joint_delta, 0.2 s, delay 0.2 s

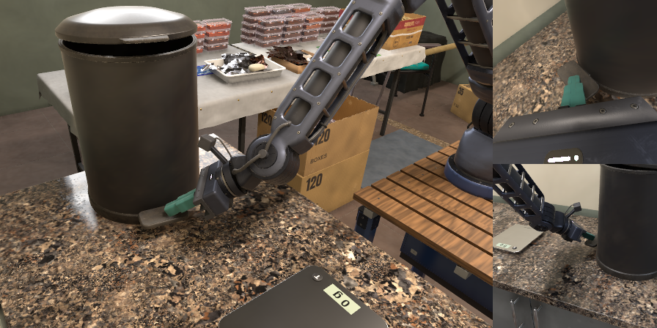R joints -75 39 8 101 -115 32 -47, 372 784 57, 53 65 -55, 77 -64 0, 0. Camera -191 1058 537, 67 -54 -52, -61 -79 4

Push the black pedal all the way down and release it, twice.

R503520504500479506522500
